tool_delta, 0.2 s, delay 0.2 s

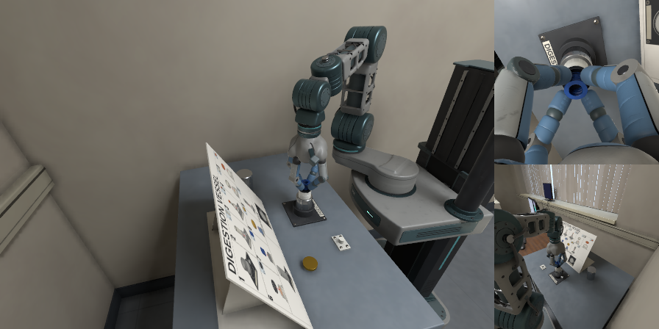R 141 445 571, 0 100 0, -66 0 76, 23, tips 0 -21 157, 20 0 158, 0 21 157, -22 0 158. Base. Camera 572, -4 54 84, 100 7 0

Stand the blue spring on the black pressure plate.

R504496487499506498532t500484500i519500499m500517499r484500499 B500500500
